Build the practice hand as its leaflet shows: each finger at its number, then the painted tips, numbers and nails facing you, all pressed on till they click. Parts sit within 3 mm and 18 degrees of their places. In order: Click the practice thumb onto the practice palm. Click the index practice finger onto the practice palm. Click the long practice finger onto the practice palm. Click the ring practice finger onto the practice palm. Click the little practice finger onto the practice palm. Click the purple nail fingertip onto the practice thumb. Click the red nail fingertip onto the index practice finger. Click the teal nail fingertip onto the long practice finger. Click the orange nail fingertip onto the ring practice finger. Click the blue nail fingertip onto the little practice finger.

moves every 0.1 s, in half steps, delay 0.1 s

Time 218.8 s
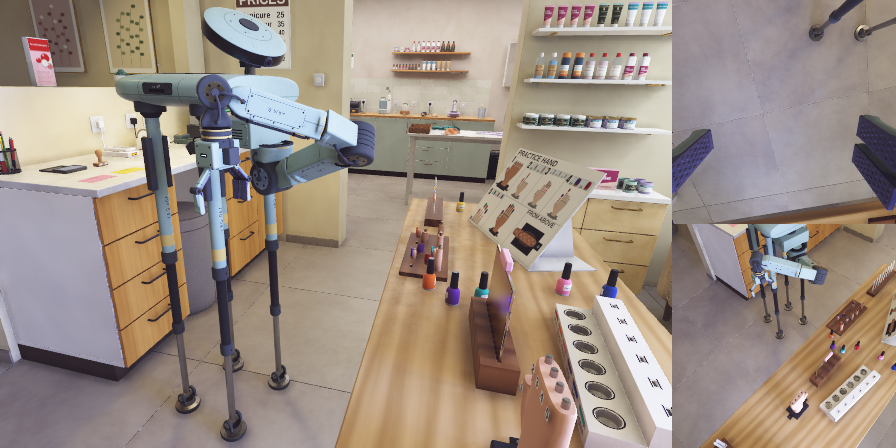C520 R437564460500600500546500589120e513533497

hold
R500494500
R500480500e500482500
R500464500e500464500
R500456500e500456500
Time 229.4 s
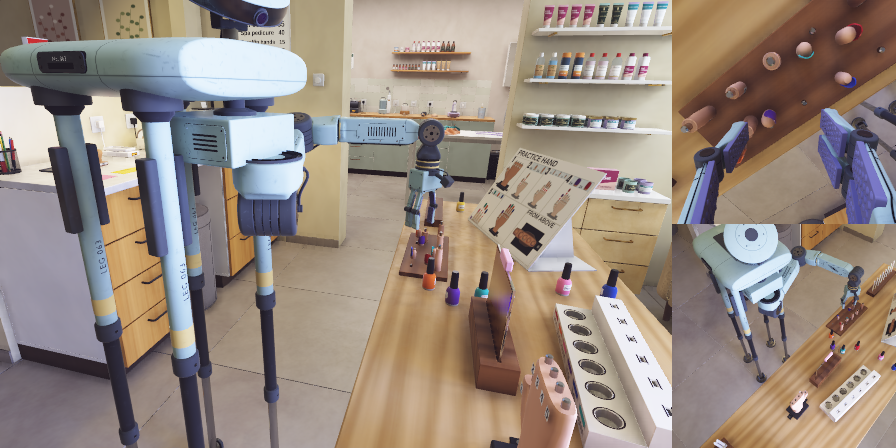C520 R563588513500600500430500429061e473529518

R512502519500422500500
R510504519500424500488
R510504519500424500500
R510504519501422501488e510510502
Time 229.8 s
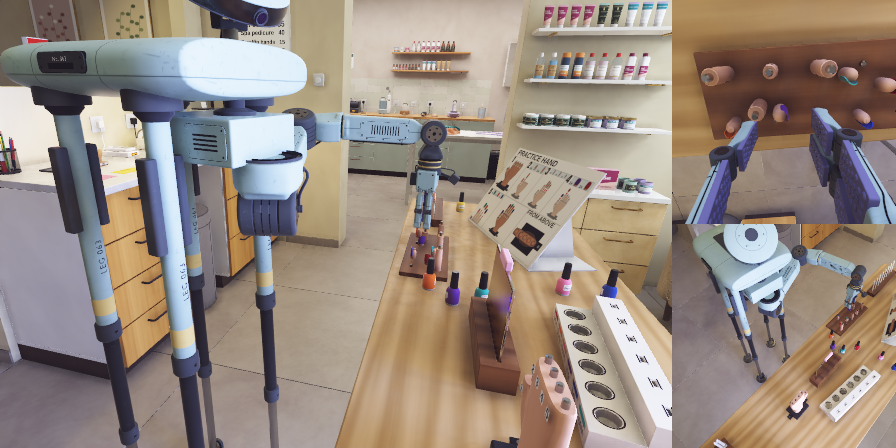C520 R566589517500600499480499402046e475526517

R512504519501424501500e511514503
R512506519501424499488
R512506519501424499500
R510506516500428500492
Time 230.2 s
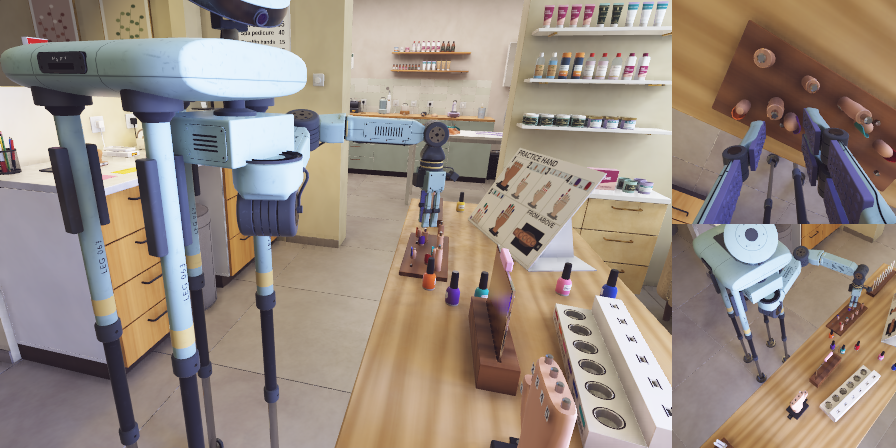C520 R568590521500600500536500407031e478527517

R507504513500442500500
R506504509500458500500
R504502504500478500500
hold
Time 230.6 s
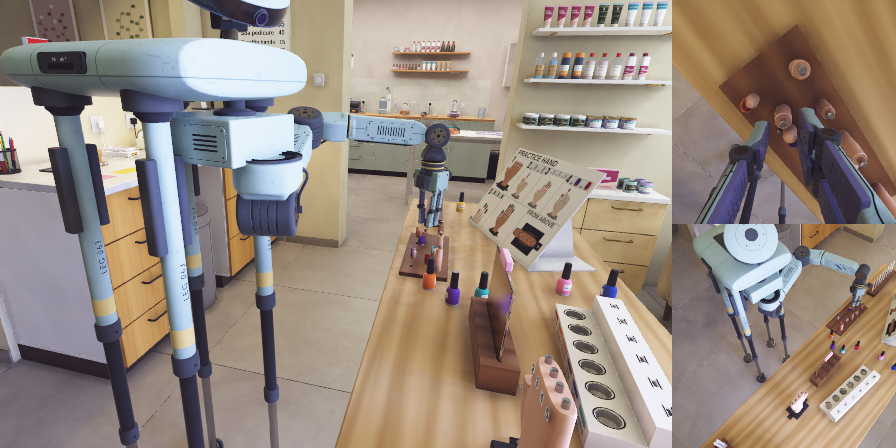C520 R569590523500600499564500423027e480526517

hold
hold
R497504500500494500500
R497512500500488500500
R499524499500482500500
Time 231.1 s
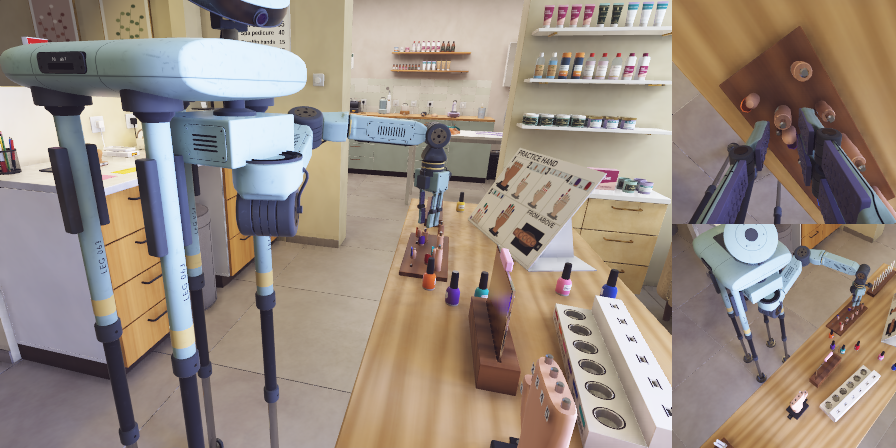C520 R569591523500600499566500425027e479526517

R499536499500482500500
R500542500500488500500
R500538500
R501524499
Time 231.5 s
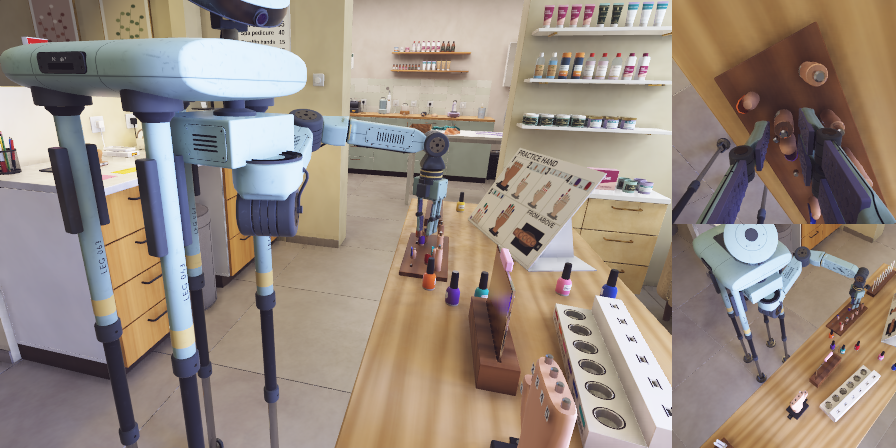C520 R569599523500600499574500433027e480529518

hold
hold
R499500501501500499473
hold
